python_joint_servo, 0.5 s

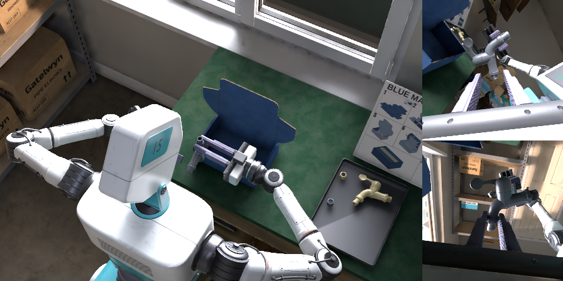R joints 45 45 -64 111 148 -31 92, 397 56 956, 1 100 4, -100 1 0, 25. L joints 16 71 -43 111 163 -55 -45, 342 120 899, 1 -100 0, -43 -1 90, 50. Torso joints 276. Base. Camera -399 -509 2549, 44 29 -85, 50 -86 -3
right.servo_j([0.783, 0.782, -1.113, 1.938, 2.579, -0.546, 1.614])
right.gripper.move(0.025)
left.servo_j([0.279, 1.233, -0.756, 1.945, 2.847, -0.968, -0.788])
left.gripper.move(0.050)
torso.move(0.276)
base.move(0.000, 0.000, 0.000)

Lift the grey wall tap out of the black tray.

right.servo_j([0.781, 0.781, -1.112, 1.936, 2.580, -0.547, 1.612])
right.gripper.move(0.000)
left.servo_j([0.169, 1.103, -0.645, 2.103, 2.606, -0.718, -0.596])
left.gripper.move(0.040)
